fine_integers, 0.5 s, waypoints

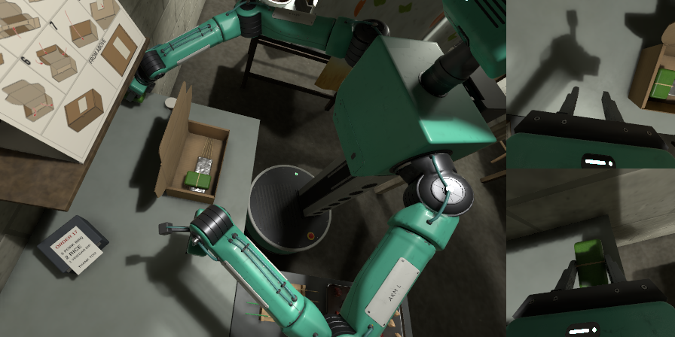R 828 -359 61, 47 -18 -87, -35 -94 1, 53. L 625 234 138, 17 -5 -98, -29 -96 0, 45. Base. Camera 635 344 876, -26 -38 -88, -96 14 23
82827,-35883,6072,28992,-5172,7737,5330,62472,23365,13831,30728,-4490,2725,4530,0,0,0

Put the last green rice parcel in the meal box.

66132,-37929,11548,29069,-5046,7723,4984,62326,23232,13977,30737,-4492,2747,4529,5,3,5
